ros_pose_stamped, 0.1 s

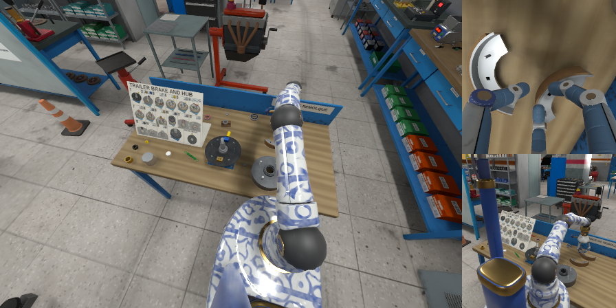R 682 44 896, 0 0 -100, 96 -29 0, 30, tips 0 -23 146, 20 11 147, -20 11 146. Base. Head 14 59. Camera 6 168 1598, 50 13 -85, 25 -97 0
pose: {position: {x: 0.6820, y: 0.0440, z: 0.8959}, orientation: {x: -0.805, y: -0.594, z: 0.002, w: 0.000}}
gripper: {position: 0.0303}
thumb: {thumb_x: 0.0000, thumb_y: -0.0230, thumb_z: 0.1461}
index: {index_x: 0.0202, index_y: 0.0115, index_z: 0.1465}
middle: {middle_x: -0.0203, middle_y: 0.0113, middle_z: 0.1462}
base: {forward: 0.0000, left: 0.0000, turn_left: 0.000}
head: {pan: 0.248, tilt: 1.023}

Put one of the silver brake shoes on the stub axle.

pose: {position: {x: 0.6922, y: 0.0207, z: 0.8826}, orientation: {x: -0.799, y: -0.601, z: 0.004, w: -0.004}}
gripper: {position: 0.0306}
thumb: {thumb_x: 0.0000, thumb_y: -0.0232, thumb_z: 0.1462}
index: {index_x: 0.0206, index_y: 0.0115, index_z: 0.1466}
middle: {middle_x: -0.0207, middle_y: 0.0114, middle_z: 0.1463}
base: {forward: -0.0001, left: -0.0002, turn_left: 0.000}
